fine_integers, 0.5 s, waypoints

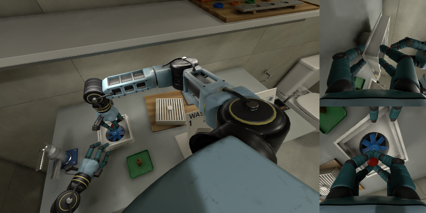R 474 -127 115, 0 0 -100, 83 56 0, 0, tips 19 -4 131, 19 8 131, -19 7 131, -19 -7 131. L 437 -33 68, 53 -77 -35, 20 -29 94, 27, tips 18 21 129, 19 -22 131, -19 -22 131, -19 21 130. Base. Head -46 52. Camera 106 -55 646, 43 -44 -79, -72 -70 0
47406,-12701,11530,14794,27675,-30,0,1924,-432,13116,1857,814,13137,-1857,733,13063,-1857,-666,13053,43701,-3308,6795,18623,5791,3979,2698,1844,2125,12934,1857,-2193,13088,-1857,-2198,13085,-1857,2112,13048,0,0,0,-8009,9022

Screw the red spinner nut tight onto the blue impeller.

47208,-11439,10245,12535,28747,46,0,1871,26,12910,1857,149,12812,-1857,173,12858,-1857,-241,12878,43672,-3293,6758,18702,5775,3951,1240,1853,-879,11439,1857,2398,9921,-1857,2390,9923,-1857,-2380,10046,7,6,4,-8006,9021
